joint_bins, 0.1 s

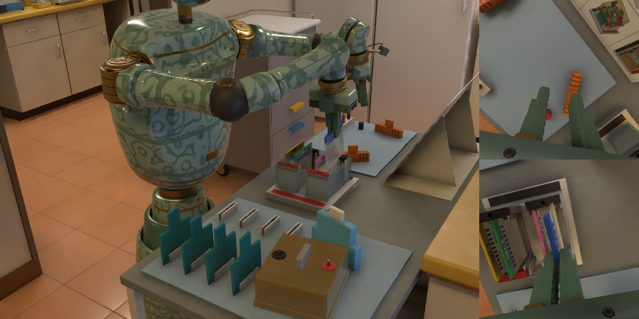R joints 99 3 -78 75 -131 115 -56, 520 56 197, 0 12 -99, 100 -1 0, 4. L joints 74 59 -49 114 129 -142 -43, 484 335 190, 14 10 -98, 58 -81 0, 24. Torso joints 261. Base. Camera 1043 -1094 725, -53 73 -43, 82 57 -5

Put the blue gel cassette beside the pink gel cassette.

127 128 128 129 127 127 129 1 128 128 128 128 128 128 128 55 128 128 128 128
